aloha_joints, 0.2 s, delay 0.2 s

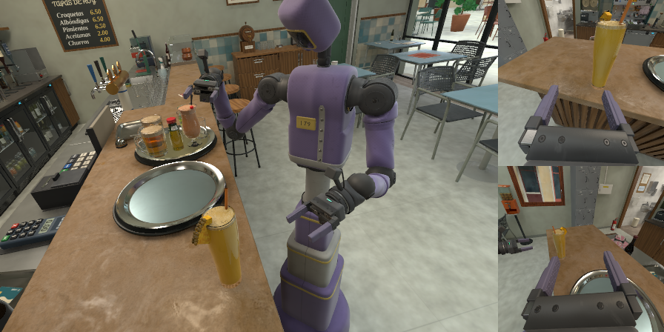R joints 6 38 68 137 -83 86 -16, 260 -292 342, 91 41 -7, 41 -89 18, 68. L joints 5 12 -2 118 42 -45 150, 424 105 141, 87 -46 -18, -49 -87 -12, 68. Torso joints 589. Camera 818 257 567, -69 -49 -53, -53 84 -9
[0.087, 0.218, -0.032, 2.066, 0.734, -0.794, 2.612, 1.00, 0.104, 0.671, 1.180, 2.397, -1.453, 1.499, -0.280, 1.00, 0.589]

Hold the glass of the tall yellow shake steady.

[0.209, 0.079, -0.194, 1.708, 0.759, -0.630, 2.489, 1.00, 0.105, 0.670, 1.180, 2.399, -1.451, 1.499, -0.279, 1.00, 0.589]
